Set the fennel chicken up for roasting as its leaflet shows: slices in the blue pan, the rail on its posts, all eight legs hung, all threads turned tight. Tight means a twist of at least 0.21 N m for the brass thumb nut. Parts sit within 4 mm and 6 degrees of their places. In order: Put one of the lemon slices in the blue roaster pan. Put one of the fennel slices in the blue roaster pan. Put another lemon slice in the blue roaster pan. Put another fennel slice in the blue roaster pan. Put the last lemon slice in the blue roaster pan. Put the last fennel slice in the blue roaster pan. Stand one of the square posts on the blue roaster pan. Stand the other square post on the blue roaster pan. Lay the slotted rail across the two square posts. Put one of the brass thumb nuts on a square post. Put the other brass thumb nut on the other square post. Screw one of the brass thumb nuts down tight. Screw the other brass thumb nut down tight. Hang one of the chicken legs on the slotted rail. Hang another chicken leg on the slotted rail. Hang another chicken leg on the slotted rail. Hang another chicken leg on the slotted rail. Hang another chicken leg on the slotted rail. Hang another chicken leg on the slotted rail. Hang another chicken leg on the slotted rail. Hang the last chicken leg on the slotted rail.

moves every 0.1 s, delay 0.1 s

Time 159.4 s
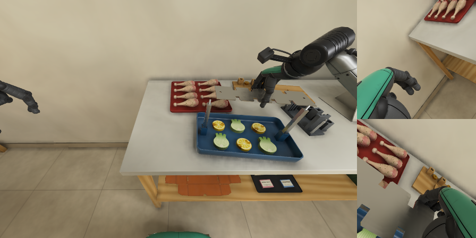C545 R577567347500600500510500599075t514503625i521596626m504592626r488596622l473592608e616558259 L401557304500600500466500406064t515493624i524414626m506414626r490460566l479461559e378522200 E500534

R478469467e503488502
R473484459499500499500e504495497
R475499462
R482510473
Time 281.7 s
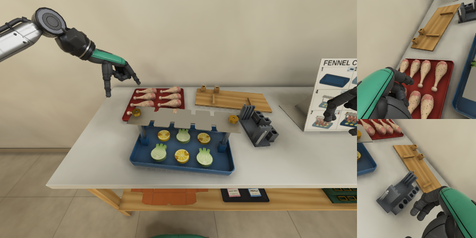C544 R606559305500600500466500594034t515522624i523572625m506571625r490540566l479539560e628527202 L453561350507599493430500428072t515512623i515394624m506457574r490459566l479461560e390534268 E500534

B540515500
B539514500
B535512499
B529510499
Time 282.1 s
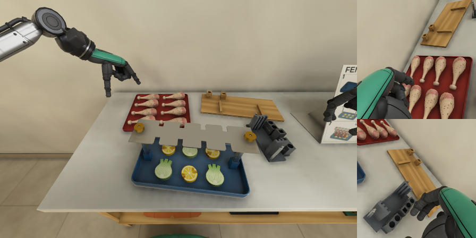C544 R606559305500600500466500594034t515522624i523572625m506571625r490540566l479539560e627527204 L453561350507599493430500428072t515512623i515394624m506457574r490459566l479461560e389534270 E500534

B522508500
B516506500
hold
hold
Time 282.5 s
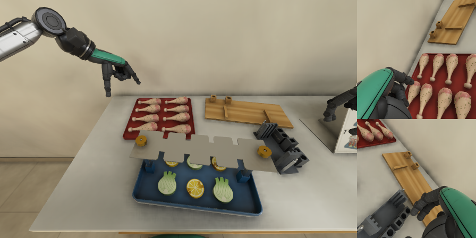C544 R606559305500600500466500594034t515522624i523572625m506571625r490540566l479539560e628527202 L453561350507599492430500428072t515512623i515394624m506457574r490459566l479461560e390534268 E500534

hold
hold
hold
hold
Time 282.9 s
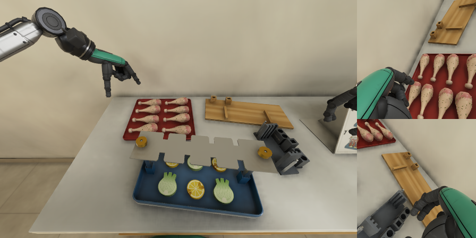C544 R606559305500600500466500594034t515522624i523572625m506571625r490540566l479539560e628527203 L453560350507599493430500428072t515512623i515394624m506457574r490459566l479461560e390534269 E500534

hold
hold
hold
hold
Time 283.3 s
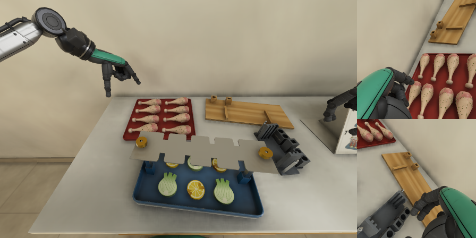C544 R606559305500600500466500594034t515522624i523572625m506571625r490540566l479539560e628527202 L453561350507599493430500428072t515512623i515394624m506457574r490459566l479461560e390534268 E500534

hold
hold
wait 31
L501500501t500497501i500504501
L505504506500496500500t500489502i500511502
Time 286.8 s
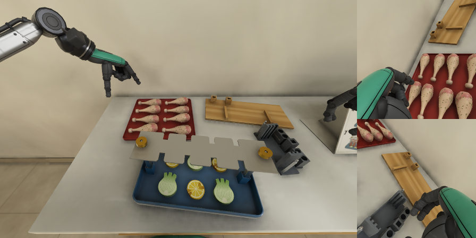C544 R606559305500600500466500594034t515522624i523572625m506571625r490540566l479539560e628527202 L453561350507599493430500428071t515512623i515395624m506457574r490459566l479461560e390534268 E500534

L511510513500492501500t500484501i500515501
L518517523501487502500i500514500
L523522531501483502500t500491500i500511500
L527526534501481502500t500490500i500512500
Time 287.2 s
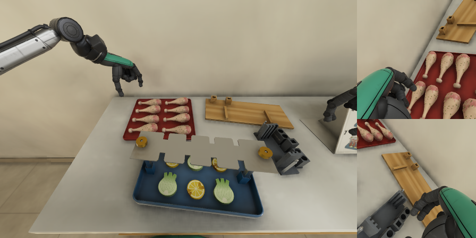C544 R606558305500600500466500594034t515522624i523572625m506571625r490540566l479539560e628527202 L459566357506600494440499420047t515496624i515412625m506457574r490459566l479461560e393535272 E500534

L528527535501480503500t500486500i500513500
L528526535502479503500i500510500
L528526536502479502500t500491500
L528526535502479502500t500499500i500504500r500500499e542501525
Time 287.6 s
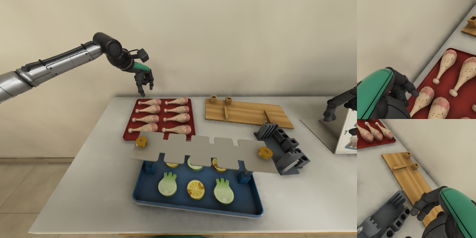C544 R606559305500600500466500594034t515522624i523572625m506571625r490540566l479539560e628527202 L470577372504600496465498406027t515483625i515426625m506457574r490459566l479461560e405536282 E500534

L527526535502480503500t501491498i501513497m500500498r500500498l500500498
L527525535502480503500t500499500i499500500m500499500r500501500l501500500
L526525533502481503500m500500501
L521520527502484502500m500500501r500500501l500500501
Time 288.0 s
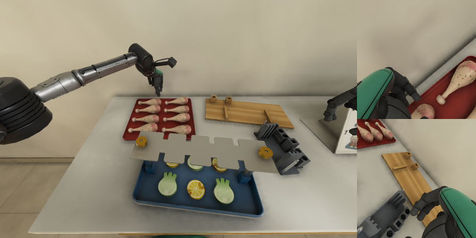C544 R606558305500600500466500594034t515522624i523572625m506571625r490540566l479539560e628527202 L480587386502600498493498400019t515478624i515431625m506456573r490460566l479461559e424538292 E500534

L515514519502488502500t500501500i500498500
L507507510
hold
hold
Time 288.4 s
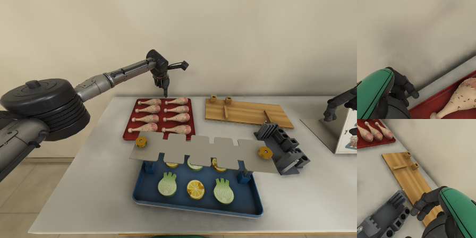C544 R606558305500600500466500594034t515522624i523572625m506571625r490540566l479539560e628527202 L486592393500600499506499400023t515480624i515427625m506457574r490460566l478461560e442540295 E500534

hold
L500507497500498500500
L500516494500497500500
L500523493500497500500
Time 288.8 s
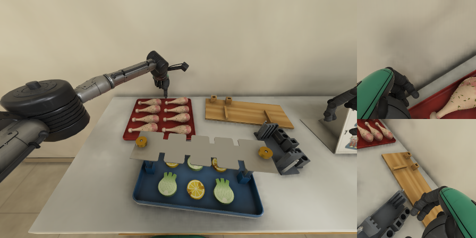C544 R606558305500600500466500594034t515522624i523572625m506571625r490540566l479539560e628527202 L486594392500600500508500400023t515480624i515427625m506457574r490460566l478461560e442540295 E500534

L499525494500498500500
L500523496
L500518498
L501514499
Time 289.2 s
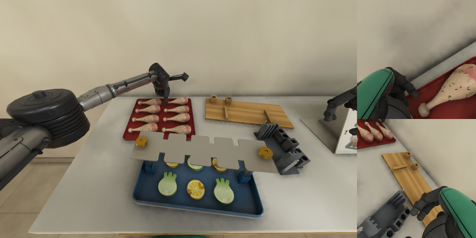C544 R606558305500600500466500594034t515522624i523572625m506571625r490540566l479539560e628527202 L485603390500600500510500401023t515480624i515427625m506457574r490460566l478461560e440545295 E500534

L500511500
L500506500e503499500
hold
hold
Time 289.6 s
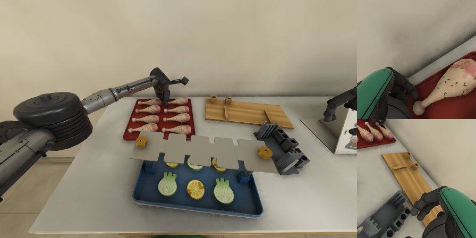C544 R606559305500600500466500594034t515522624i523572625m506571625r490540566l479539560e628527202 L486607390500600500510500400023t515480624i515427625m506457574r490460566l478461560e441546295 E500534

hold
L499499500
L499497500t500497500i500502500
L499496500t500495500i500504500
L500497500t500495500
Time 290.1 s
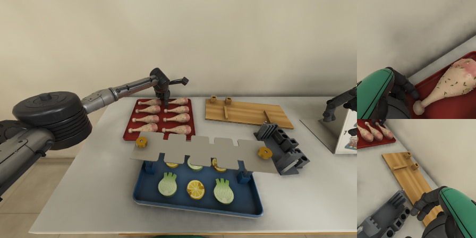C544 R606559305500600500466500594034t515522624i523572625m506571625r490540566l479539560e628527202 L486607390500600500510500401023t515480624i515427625m506457574r490460566l478461560e441546295 E500534

Lt500496500i500504500
Lt500496500i500504500
Li500504500
Lt500496500i500504500
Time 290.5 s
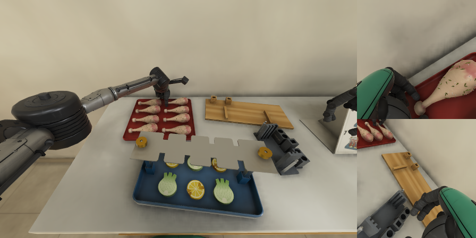C544 R606559305500600500466500594034t515522624i523572625m506571625r490540566l479539560e628527202 L486606390500600500510500401015t515474624i515431625m506457574r490460566l478461560e441546295 E500534

Lt500496500i500504500
Lt500496500i500504500
Lt500501500i499500500
Lt500496499i500504499r500500499
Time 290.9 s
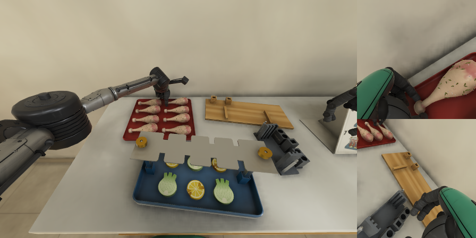C544 R606559305500600500466500594034t515522624i523572625m506571625r490540566l479539560e628527202 L486606390500600500510500401009t515470625i515435626m506457574r490460566l478461560e441546295 E500534

Lt500492497i501508497m500500497r500500497l501500498
Lt501489497i502511497
Lm500500497r500500497l501499497
Lt501490497m500500497r500500497
Lm500500497r500500497l501500497
Lm500500497r500500497l500500498
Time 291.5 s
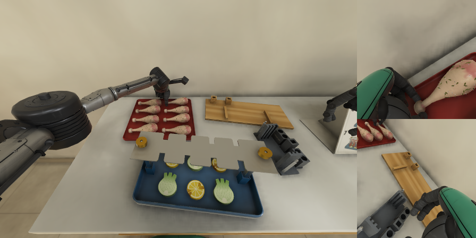C544 R606559305500600500466500594034t515522624i523572625m506571625r490540566l479539560e628527202 L486606390500600500510500401007t515469624i516437625m506456570r490460562l479460557e441546295 E500534

Li501510497m500500497r500500497l500500498
Lm500500497l500500498
Lm500500497r500499497l500499498
hold
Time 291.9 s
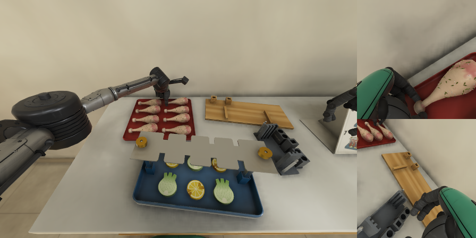C544 R606559305500600500466500594034t515522624i523572625m506571625r490540566l479539560e628527202 L486606390500600500510500401007t515469624i515437625m506456566r490460559l479460553e441546295 E500534

Lm500499498l500499498
hold
L500498500m500499498r499499499l500499499
L502489500
L504479500
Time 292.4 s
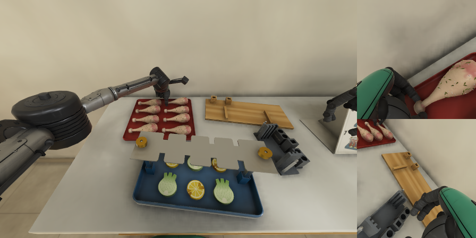C544 R606559305500600500466500594034t515522624i523572625m506571625r490540566l479539560e628527202 L486606390500600500510500401008t515469624i515437625m506455563r490459556l478459551e441545295 E500534

L508470500r500498499
L512466500
L520463501
L526464502
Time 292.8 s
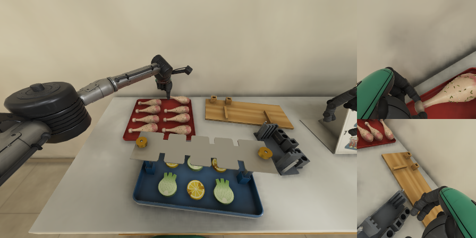C544 R606559305500600500466500594034t515522624i523572625m506571625r490540566l479539560e628527202 L489594391500600500510500401008t515469624i515437625m506455562r490457556l478458551e442541295 E500534

L533467503
L535469503
L531464502
L524459499
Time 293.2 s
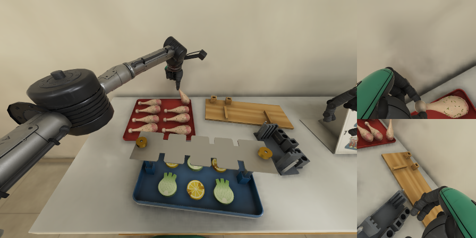C544 R606559305500600500466500594034t515522624i523572625m506571625r490540566l479539560e628527202 L503580392500600500510500401007t516468624i515437625m506455562r490457556l478458551e457535295 E500534

L514467491500503500500
L507479483500506500500e468490505
L500487479500506500500
L499489478500506500500
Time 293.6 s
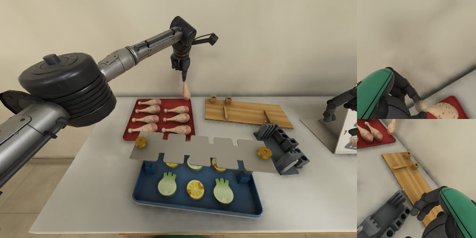C544 R606559305500600500466500594034t515522624i523572625m506571625r490540566l479539560e628527202 L508568388500600500505500400008t516469624i515437625m506455562r490457556l478458551e460528294 E500534

L501487469500510500500
L502486455499514500500
L501488444499517499500e446497495
L500491441499518499500e452498493
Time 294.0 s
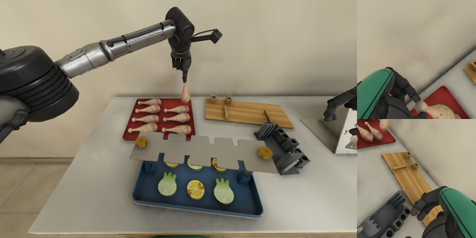C544 R606558305500600500466500594034t515522624i523572625m506571625r490540566l479539560e628527202 L509564376500600501493501400008t516469624i515437625m506455562r490457556l478458551e442527295 E500534

L500495440499518500500e458500491
L501498440499518500500e463502490
L502500441499517500500e469502490
L502502441499517500500e473504490
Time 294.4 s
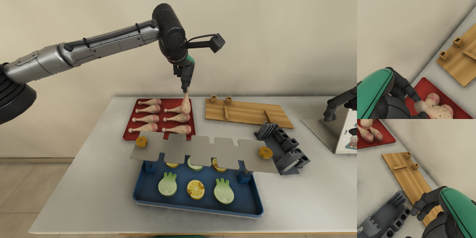C544 R606558305500600500466500594034t515522624i523572625m506571625r490540566l479539560e628527202 L509561349500600501465501406008t516469624i515437625m506455562r490457556l478458551e424526292 E500534

L501504440499518501500e476505490
L501505441498518501500e477504490
L501506443498517500500
L501507447499515500500
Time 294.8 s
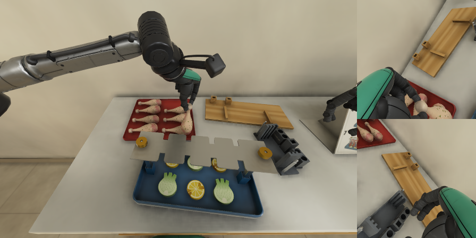C544 R606559305500600500466500594034t515522624i523572625m506571625r490540566l479539560e628527202 L510563325500600501444501417008t516469624i515437625m506455562r490457556l478458551e414528288 E500534

L500507456499511500500
L499506467499506500500t500490498i502510497
L498504479
hold
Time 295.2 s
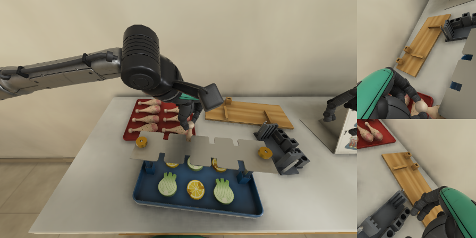C544 R606559305500600500466500594034t515522624i523572625m506571625r490540566l479539560e628527202 L510565309500600501434501425008t515469624i516437625m506455562r490457556l478458551e409530285 E500534

hold
L500500500
hold
hold
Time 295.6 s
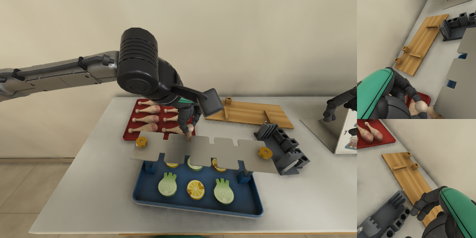C544 R606559305500600500466500594034t515522624i523572625m506571625r490540566l479539560e628527202 L510565308500600500434500425008t515469624i516437625m506455562r490457556l478458551e408530284 E500534

L499500494
L497500489
L497500485
L498500484e497496498
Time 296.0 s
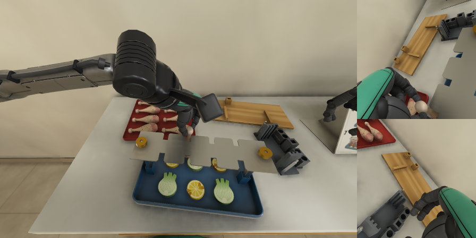C544 R606559305500600500466500594034t515522624i523572625m506571625r490540566l479539560e628527202 L509566305500600500434500425008t515469624i516437625m506455562r490457556l478458551e408530284 E500534

L499501487
L499502491
hold
hold
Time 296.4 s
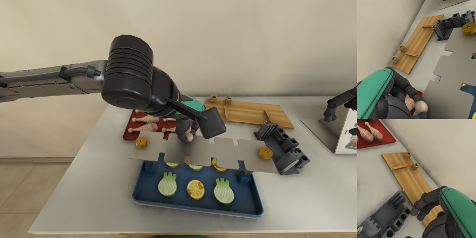C544 R606558305500600500466500594034t515522624i523572625m506571625r490540566l479539560e628527202 L509566300500600500434500425008t515469624i516437625m506455562r490457556l478458551e407529283 E500534

L500500500
hold
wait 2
Lt501495499i500505499
Lt499500500i500501500
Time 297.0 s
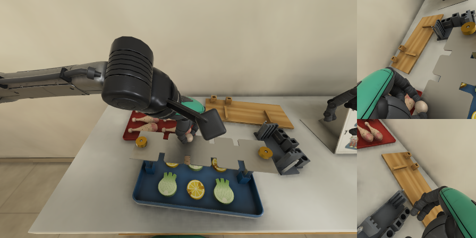C544 R606558305500600500466500594034t515522624i523572625m506571625r490540566l479539560e628527202 L509566300500600500434500425008t515469624i516437625m506455562r490457556l478458551e407529283 E500534

Lt500501500i500499500
Lt500502500i500499500
Lt500502500i500498500
Lt500502500i500497500
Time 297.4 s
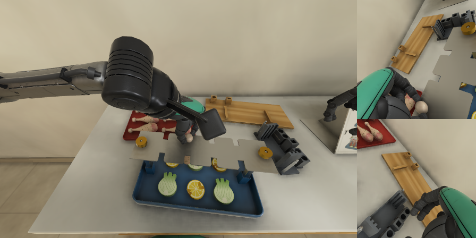C544 R606558305500600500466500594034t515522624i523572625m506571625r490540566l479539560e628527202 L509566300500600500434500425011t514471624i516435625m506455562r490457556l478458551e407529283 E500534

Lt500506500i500494500m500501504r500502504l501502502
Lm500501506r500501503l501503503
Lm500500507r500502507l500502505
Lm500500506r500500504
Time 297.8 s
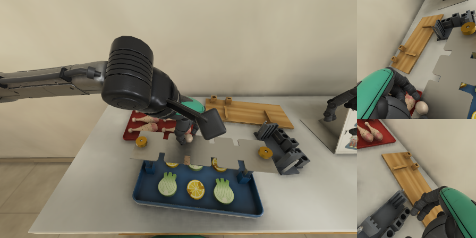C544 R606558305500600500466500594034t515522624i523572625m506571625r490540566l479539560e628527202 L509566300500600500434500425018t514476624i516430625m506456566r490458558l479460553e407529283 E500534

Lt501501500m500500506r500500504l500500503
Lr500500502
L499494500t500502500i499498500r500500502l501500502
L498484502500499500500t500502500r500500502
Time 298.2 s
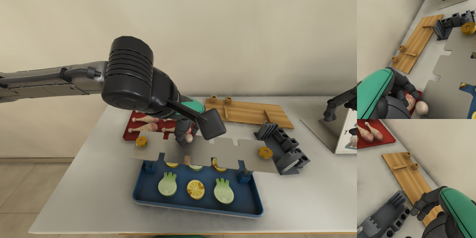C544 R606558305500600500466500594034t515522624i523572625m506571625r490540566l479539560e628527202 L509566300500600500434500425020t515478624i516429625m506456573r490459563l478461557e407529283 E500534

L491484513500497500500l501500502
L480494530500494500500r500501501
L471505543500492500500l500500501
L467509549500491500500r500501501e483506487
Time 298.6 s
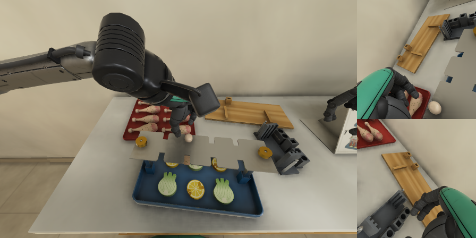C544 R606558305500600500466500594034t515522624i523572625m506571625r490540566l479539560e628527202 L505562306500600500437500422023t515479624i515427625m506456574r490459565l479461559e404528282 E500534

L467511549500490500500
L468510548500490500500
L468511548500490500500
L468510548501490500500
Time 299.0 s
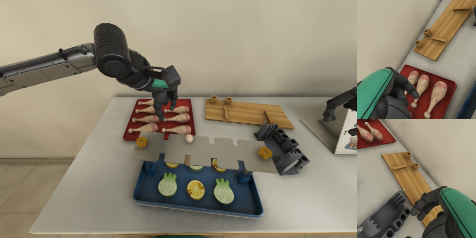C544 R606559305500600500466500594034t515522624i523572625m506571625r490540566l479539560e628527202 L492566326500600499448500415023t515480624i515427625m506456574r490460566l479461560e399532277 E500534

L468510548501491500500
L468510548501491500500e501502501
L468511548501490500500e503501503
L469512548501490500500
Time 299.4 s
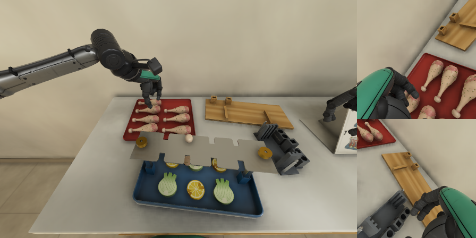C544 R606559305500600500466500594034t515522624i523572625m506571625r490540566l479539560e628527202 L479571346500600499459499409023t515480624i515427625m506456574r490460566l479461560e398534277 E500534

L469515547500490500500
L470517546501491500500
L471520545501491500500
L472523544501491500500
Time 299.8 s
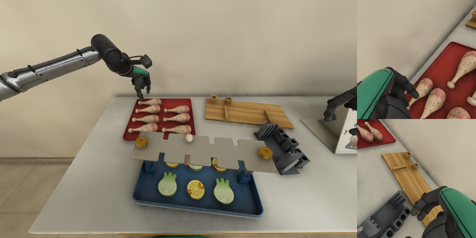C544 R606558305500600500466500594034t515522624i523572625m506571625r490540566l479539560e628527202 L467576363500600499471499404023t515480624i515427625m506456574r490460566l479461560e401536279 E500534

L472524543501490501500e519506513
L473525542501490501500e522506514
L477522537501491500500e523506513
L482519528501494500500
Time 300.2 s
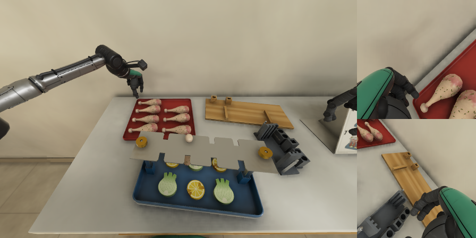C544 R606558305500600500466500594034t515522624i523572625m506571625r490540566l479539560e628527202 L453587383500600499485499401023t515480624i515427625m506456574r490460566l479461560e409539285 E500534

L489511518502496500500
L496504508
hold
hold
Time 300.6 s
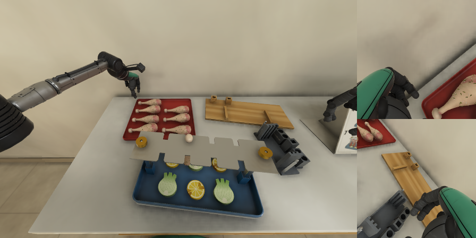C544 R606559305500600500466500594034t515522624i523572625m506571625r490540566l479539560e628527202 L448592391500600499492499400023t515480624i515427625m506456574r490460566l479461560e415541288 E500534

hold
hold
hold
L501499501
hold
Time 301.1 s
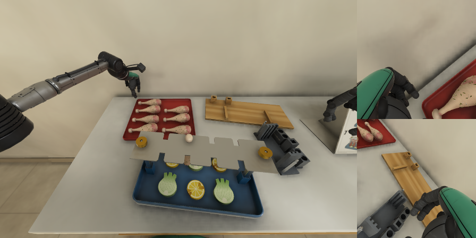C544 R606559305500600500466500594034t515522624i523572625m506571625r490540566l479539560e628527202 L448592391500600500492500400023t515480624i515427625m506456574r490460566l479461560e415541288 E500534

hold
hold
L501509497500499500500
L502519495
L502527495499499500500
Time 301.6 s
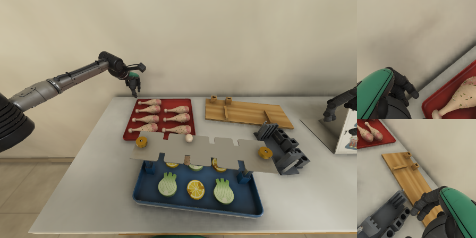C544 R606559305500600500466500594034t515522624i523572625m506571625r490540566l479539560e628527202 L448592391500600500492500400023t515480624i515427625m506456574r490460566l479461560e415542288 E500534

L502528497500499500500t500497500i500503500
L502524498500499500500t500495500i500505500
L501517499t500495500i500505500
L500508500t500495500i500505500
